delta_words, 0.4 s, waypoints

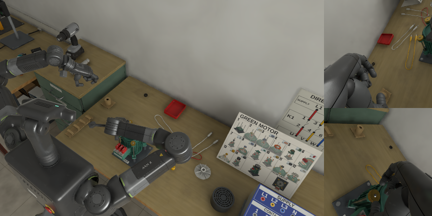R -168 1033 732, 0 100 0, 7 0 100, 21, tips 16 22 106, 17 72 107, 6 44 74, -10 40 66, -22 39 59. L -332 874 908, 0 100 1, -94 1 -35, 20, tips 17 -22 106, 17 -72 108, 6 -43 74, -10 -40 66, -22 -39 60. Base. Camera 1225, 4 75 66, 100 -5 0

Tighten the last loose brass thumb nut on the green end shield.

R right 32 up 70 away 5 ccw 10 open 1t500500500i500500500m500500500r500500500l500500500 L near 1 open 1t500501500i500499500m500500499r500500500l500500500 B500500500
